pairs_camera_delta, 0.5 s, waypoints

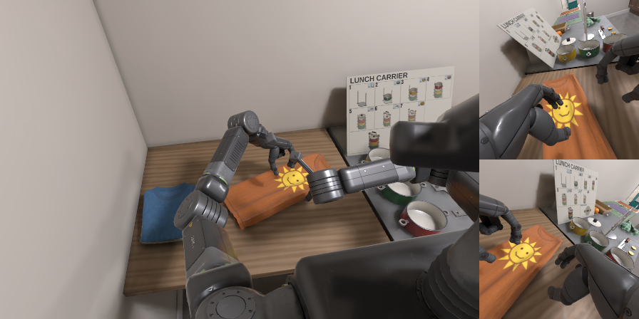R 229 102 834, -17 52 84, 76 -47 44, 46, tips 15 17 124, 24 77 125, 6 78 125, -10 40 66, -21 39 60. L 146 28 916, 21 86 47, -83 41 -38, 46, tips 15 -16 124, 23 -77 125, 6 -78 126, -10 -40 66, -22 -39 60. Base. Camera 764, -4 -72 -69

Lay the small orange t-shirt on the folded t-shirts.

R: position x=-3 y=+0 z=+2 rotation rx=-0.1 ry=+0.1 rz=-0.2 grip=+1 thumb thumb_x=+0 thumb_y=+0 thumb_z=+0 index index_x=+0 index_y=+0 index_z=+0 middle middle_x=+0 middle_y=+0 middle_z=+0 little little_x=+0 little_y=-1 little_z=+0 | L: position x=-3 y=+0 z=+2 rotation rx=-0.1 ry=+0.2 rz=-0.1 grip=-1 thumb thumb_x=+0 thumb_y=+0 thumb_z=+0 index index_x=+0 index_y=+0 index_z=+0 middle middle_x=+0 middle_y=+1 middle_z=+0 ring ring_x=+0 ring_y=+0 ring_z=+0 little little_x=+0 little_y=+0 little_z=+0 | base forward=+53 left=+77 turn_left=-6.8
